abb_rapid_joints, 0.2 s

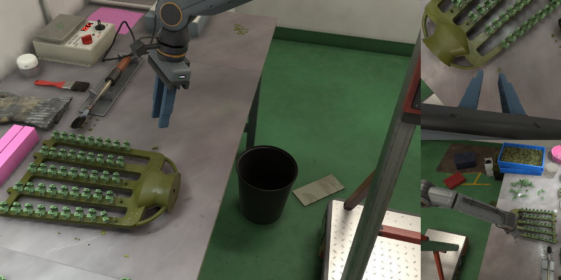R joints 86 50 68 12 53 135, 153 -784 126, 17 -17 -97, -73 -68 -1, 32. Torso joints 582. Camera 845 -473 770, -70 -19 -69, -26 97 0
MoveAbsJ [86.3,50.2,67.5,11.6,52.5,134.8], vmax, fine, tool0;
g_MoveTo 31.9;
Set_torso [582.1];

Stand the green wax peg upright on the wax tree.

MoveAbsJ [85.4,61.8,49.4,5.2,65.4,144.1], vmax, fine, tool0;
